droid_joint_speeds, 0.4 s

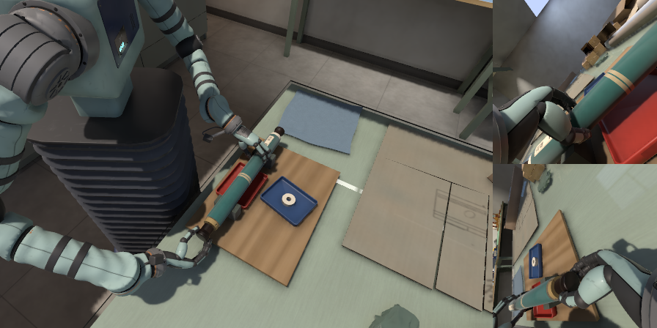R joints -35 28 3 98 121 -46 48, 242 -306 65, 49 87 1, 54 -30 -79, 35, tips 13 16 104, 18 64 105, 3 63 105. L joints 23 20 -67 96 -14 -53 81, 389 -46 70, 37 -21 -91, -79 45 -42, 38, tips 12 -14 104, 17 -65 105, 3 -66 105. Torso joints 328. Base. Camera 337 -618 753, 2 63 -78, 100 1 3

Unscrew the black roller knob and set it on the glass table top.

[0.50, 1.12, -0.81, -0.12, 0.58, -0.46, 2.22, 0.47, 0.000, -0.006, 0.000, -0.002, 0.002, 0.000, 0.001, 0.006, 0.000, 0.00, 0.00, 0.00, 0.00, 0.00, 0.00, 0.00, 0.70, 0.000, 0.000, 0.000, 0.000, 0.000, 0.000, 0.000, 0.000, 0.000, 0.000, 0.000, 0.000, 0.000]
